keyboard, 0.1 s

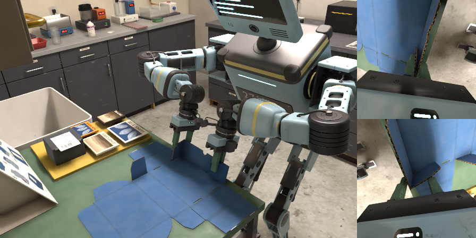R -25 667 994, -24 95 -19, -74 -31 -59, 50. L 96 670 860, -24 95 -20, 73 31 61, 10. Base. Camera 1562, -2 48 88, 100 5 0

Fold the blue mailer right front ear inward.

R> d8 s6 x17 L> x4
